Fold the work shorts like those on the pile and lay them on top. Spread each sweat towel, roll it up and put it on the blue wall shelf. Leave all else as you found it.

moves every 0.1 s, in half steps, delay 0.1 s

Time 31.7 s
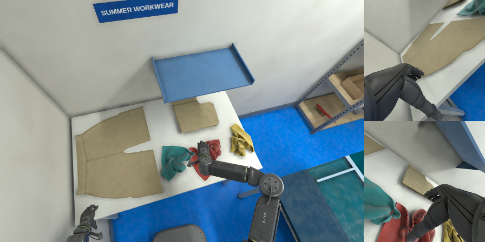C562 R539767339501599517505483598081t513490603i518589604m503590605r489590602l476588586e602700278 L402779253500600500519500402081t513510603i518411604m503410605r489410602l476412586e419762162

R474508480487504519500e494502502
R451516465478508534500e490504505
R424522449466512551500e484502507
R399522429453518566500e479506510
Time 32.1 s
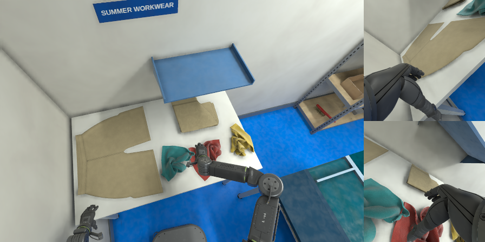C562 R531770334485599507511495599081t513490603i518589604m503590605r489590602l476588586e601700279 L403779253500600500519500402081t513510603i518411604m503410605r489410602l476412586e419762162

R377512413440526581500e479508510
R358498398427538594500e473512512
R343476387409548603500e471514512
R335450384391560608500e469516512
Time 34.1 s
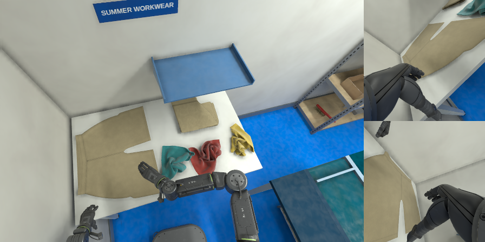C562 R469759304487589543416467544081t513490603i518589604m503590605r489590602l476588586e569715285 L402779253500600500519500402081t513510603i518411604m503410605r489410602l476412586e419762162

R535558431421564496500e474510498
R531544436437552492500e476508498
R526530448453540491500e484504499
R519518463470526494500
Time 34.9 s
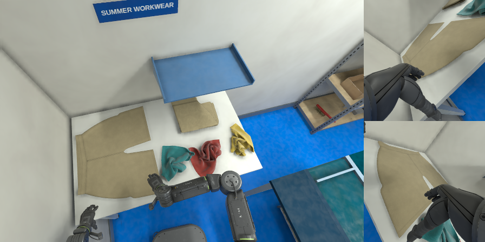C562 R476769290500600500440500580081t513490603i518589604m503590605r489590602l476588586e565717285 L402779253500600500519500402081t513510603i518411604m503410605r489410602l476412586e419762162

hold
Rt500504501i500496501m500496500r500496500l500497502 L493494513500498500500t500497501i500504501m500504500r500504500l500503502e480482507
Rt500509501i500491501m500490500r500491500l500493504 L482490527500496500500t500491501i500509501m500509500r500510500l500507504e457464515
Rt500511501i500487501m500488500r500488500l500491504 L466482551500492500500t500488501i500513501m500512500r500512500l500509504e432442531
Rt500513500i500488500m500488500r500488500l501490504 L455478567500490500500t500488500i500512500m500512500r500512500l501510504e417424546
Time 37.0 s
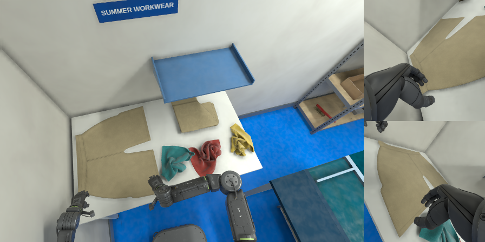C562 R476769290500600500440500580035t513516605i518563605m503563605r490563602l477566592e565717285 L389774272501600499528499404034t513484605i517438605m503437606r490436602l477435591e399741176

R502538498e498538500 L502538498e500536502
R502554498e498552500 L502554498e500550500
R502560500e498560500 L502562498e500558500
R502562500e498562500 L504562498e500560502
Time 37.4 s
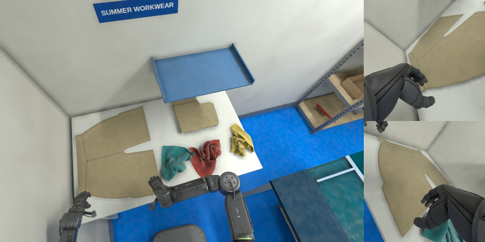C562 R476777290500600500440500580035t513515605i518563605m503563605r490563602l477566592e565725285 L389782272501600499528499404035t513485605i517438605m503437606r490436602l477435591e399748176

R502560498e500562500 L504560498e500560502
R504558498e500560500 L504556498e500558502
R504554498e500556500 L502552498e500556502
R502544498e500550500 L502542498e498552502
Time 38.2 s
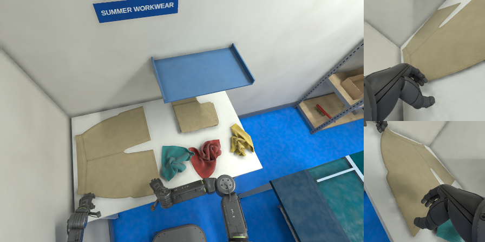C562 R476791289500600500440500580035t513515605i518563605m503563605r490563602l477566592e565739285 L390796272501600499528499404035t513485605i517438605m503437606r490436602l477435591e399763176

hold
hold
R500500500 B500499500
R494500500 B499497500
R488500501 B498494500
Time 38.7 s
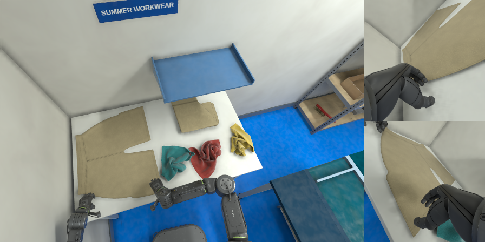C562 R476791290500600500440500580035t513515605i518563605m503563605r490563602l477566592e565739285 L390796272501600499528499404035t513485605i517438605m503437606r490436602l477435591e399763176

R484498499 B498492499
R478498500 B497490499
R470498500 B496488499
R466498500 B496486499
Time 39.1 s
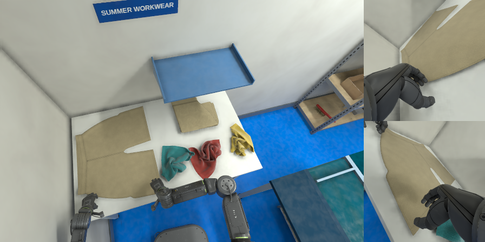C562 R477791290501600500441501580035t513515605i518563605m503563605r490563602l477566592e566739284 L395796272501600499528499404035t513485605i517438605m503437606r490436602l477435591e404763176

R464498501 B496486499
R464500503 B496486500
R464500503l500499500 B496487500
R466498500 B496488499
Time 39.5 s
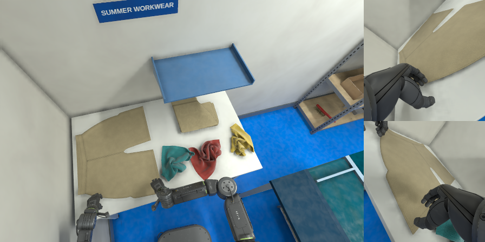C562 R477791289501600500441501580035t513515605i518563605m503563605r490563602l477566592e566740282 L401796272501600499528499404035t513485605i517438605m503437606r490436602l477435591e410763175

R470498500 B497489499
R474498500 B497490499
R480500501 B498493500
R486500499 B499496500
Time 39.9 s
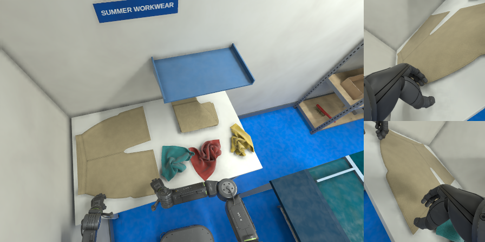C562 R477791289500600500441501581035t513515605i518563605m503563605r490563602l477565592e566740280 L406796271500600499527499404035t513485605i517438605m503437606r490436602l477435591e414763175

hold
hold
hold
hold
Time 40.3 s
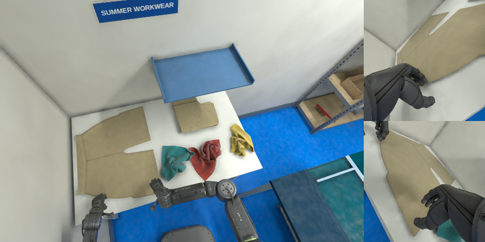C562 R476791289500600500441500581035t513515605i518563605m503563605r490563602l477565592e566740280 L406796272501600499527499404035t513485605i517438605m503437606r490436602l477435591e415763175

hold
R502502498 L488496505500498500500
R502506500e496490500 L471494514500496500500
R502512500e496488500 L450492526502494502500
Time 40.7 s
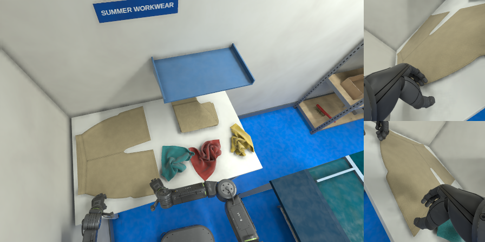C562 R476791289500600500441500581035t513515605i518563605m503563605r490563602l477565592e565740280 L404796272501600499528499404035t513485605i517438605m503437606r490436602l477435591e414762176

R502514502e496486500 L434494535502492502500
R502518502e494496498 L425494542502492502500
R502518502 L421496548502492502500
R502518502 L419502550
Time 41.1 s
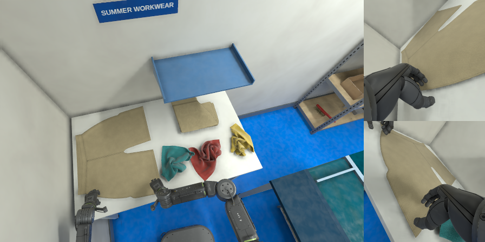C562 R476794290500600500441500581035t513515605i518563605m503563605r490563602l477565592e565739280 L392795279500600500532500405035t513485605i517437605m503437606r490436602l477435591e413760184

R502518502 L423508550
R502516502 L437510543
R502512502500500502500 L452508534500500502500
R502506500 L471506520
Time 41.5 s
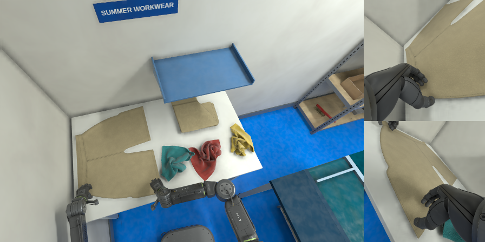C562 R476797291500600500441500581035t513515605i518563605m503563605r490563602l477565592e565741280 L381797287501600500533500406035t513485605i517437605m503437606r490436602l477435591e414762195

hold
hold
hold
hold
hold
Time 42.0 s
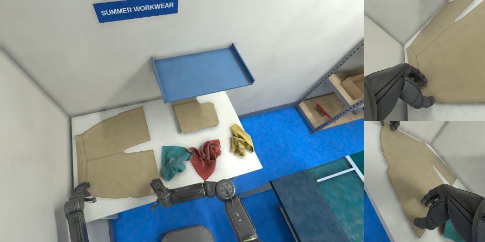C562 R476798291500600500441500581035t513515605i518563605m503563605r490563602l477565592e565741280 L379798288500600500533500406035t513485605i517437605m503437606r490436602l477435591e414762197

hold
L504496498
hold
hold
L504496498
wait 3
R502502498 L502500498
R502504498 L502502500
R502506498 L500506500
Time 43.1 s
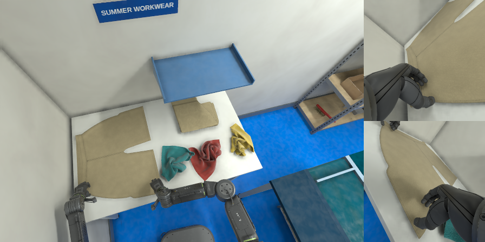C562 R476798291500600500441500581035t513515605i518563605m503563605r490563602l477565592e565741280 L379797288500600500533500406035t513485605i517437605m503437606r490436602l477435591e414762197

R502508500 L500506502
R504510500 L500508502
R504510498 L502508504
R502508498 L502508502
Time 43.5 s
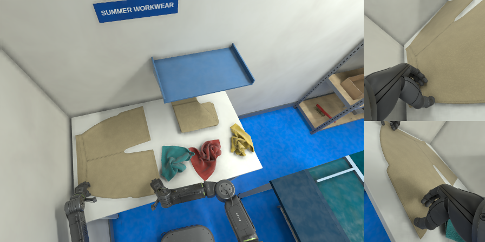C562 R476799291500600500441500581035t513515605i518563605m503563605r490563602l477565592e565742279 L379799288500600500533500406035t513485605i517437605m503437606r490436602l477435591e415763198

R502506498 L502506502
hold
hold
hold
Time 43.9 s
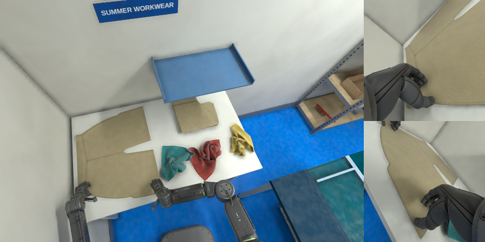C562 R476800291500600500441500581035t513515605i518563605m503563605r490563602l477565592e565743279 L379800289500600500533500406035t513485605i517437605m503437606r490436602l477435591e415763199

R502502498 L502500498
R502504498 L502502498
hold
R502504498
hold
Li501499500m500500499
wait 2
R500504500t500505500i500495500m500496500r500495500l500495500 L502500502t500495500i500504500m500504501r500505500l500506500
R498504502 L500500504
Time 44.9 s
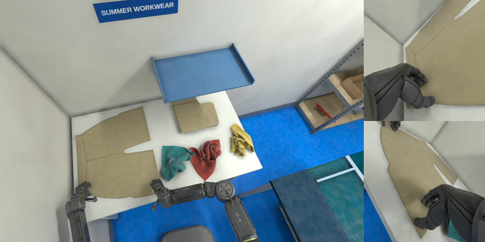C562 R476800291499600500441499581034t513516605i518563605m503563605r490562602l477564592e565743279 L379801289500600500533500406034t513484605i518438605m503438605r490437602l477437591e415764199

R498504504t500505500i500495500m500495500r500495500l500495500 L498500506t500495500i500504500r500505500l500506500
R498504504t500505500i500495500m500496500r500495500l500495500 L498500506t500495500i500504500m500505500r500505500l500505500
R498504504t500505500i500495500m500496500r500495500l500495500 L498500506t500495500i500504500m500505500r500505500l500505500
R496504506t500505500i500495500m500496500r500495500l500495500e494512496 L498500506t499495500i500504500m500505500r500505500l500505500
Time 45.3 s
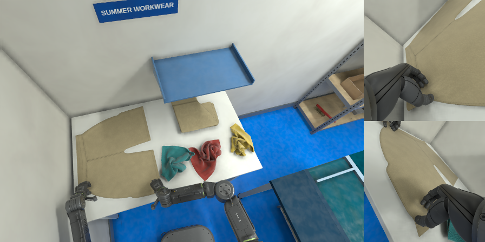C562 R475800292499600500441499581023t512521605i518557605m503557605r490555602l477557592e564743279 L378800290500600500533500406022t513478605i518444605m504443605r490444602l476444592e415764200

R496504506t500505500i500495500m500496500r500495500l500495500e498516496 L498500506t499495500i500504500m500505500r500505500l500505500
Rt500505500i500495500m500496500r500495500l500495500e496524494 L500500506t499495500i500504500m500505500r500505500l500505500
R500504502t500506500i500495500m500496501r500494500l500495500 L500500504t500494499i500504500m500505500r500505500l501505500
Rt500506500i500494500m500496501r500494500l500495500 Lt500493499i500504500m500505500r500505500l501505500
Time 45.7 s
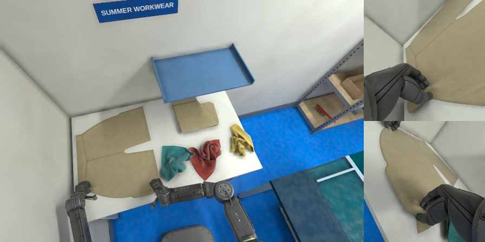C562 R474800293499600500441500581013t512527605i518552606m503553605r490549602l476551592e564745278 L378800291500600500533500406013t513474605i518449605m504449605r490450602l477450592e416764202

R502504500t500506500i500494500m500495500r500494500l500495500 Li500504500m500505500r500505500l500505500
Rt500507500i500493500m500494500r500494500l501495500 Lt499495500i500504500m500505500r500505500l500505500
Rt500507499i500492499m500494499r500494500l501495500 Lt499495500i500505500m500506500r500505500l500505500
Rt500508499i500496499m500494499r500495499l500495500 Lt499494500i500505500m500506500r500505500l500505500
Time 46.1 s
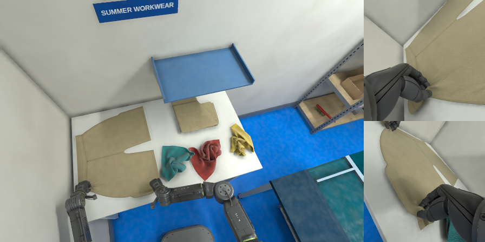C562 R474800293499600500441499581003t513532606i518548607m503547606r489542603l477544592e564746278 L378800292500600500533500406005t513470605i518453606m504453606r489456602l477457592e416764202

Rt500508499m500494499l500495500 Lt500492499i500506500m500507499r500506500
Rt500504499i500498499m500494500 Lt500497499i500506499m500502499
Rt502521491i499486495m501494497 Li500507498
Rt505537479i498477490m501489494 Lt500484495m500506497
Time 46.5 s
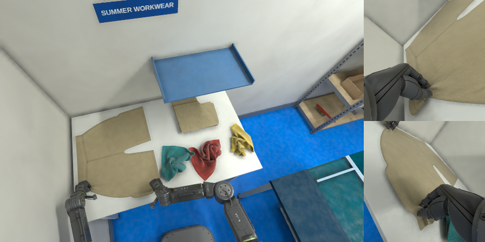C562 R474800293499600500441499580001t513532606i518546606m503546606r489539602l477540592e564746278 L378800292500600500533500406003t513471606i518457606m503455606r489461603l476460592e416764202

Rt508548465i497471484m501486491 Lt503466485i498514493m501511495
Lt506454471i497522487m501514492
R502506500 Lt507452466i496525485m501515491
hold
hold
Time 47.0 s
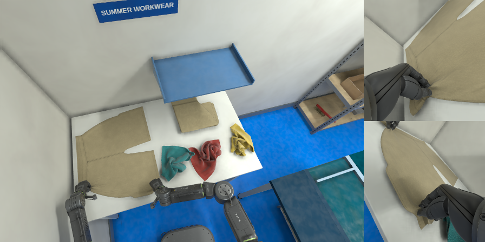C562 R474800293499600500441500581000t513534605i518546606m504547606r489539602l477539592e564746278 L378800292500600500533500406000t513468605i518456606m503456606r489460603l476460592e416764202

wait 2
R502492500502500502500 L500498500
R502478502506498504500 L500492500502500502500
R500454506511498507500t507546466 L500482502504500502500
R501432508513498509500 L502472502506500502500
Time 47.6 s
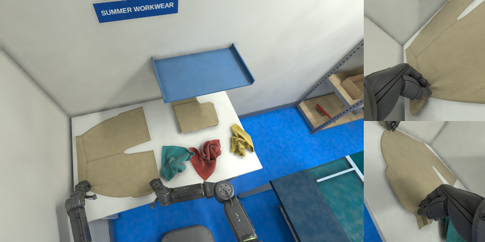C562 R474797293498600503440497580000t513534605i518546606m505547606r489539602l477539592e565745279 L378800292499600501533501406000t513468605i518455606m503456606r489460603l476460592e415764202

R499420510515500511500 L502466502508500503500
R499416512517498511500e511458509 L502464504508500503500
R497418516517498513500 L500466506508500503500
R495418520517498513500 L501466508508500501500
